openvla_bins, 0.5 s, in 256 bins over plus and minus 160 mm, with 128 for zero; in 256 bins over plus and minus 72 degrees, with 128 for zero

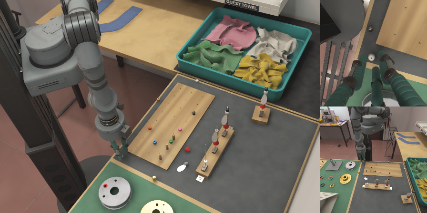R -147 169 1293, 10 65 75, 86 -43 26, 26. Base. Camera 1908, -9 -65 -75

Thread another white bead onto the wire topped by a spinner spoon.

127 129 129 128 128 128 51 128 128 128
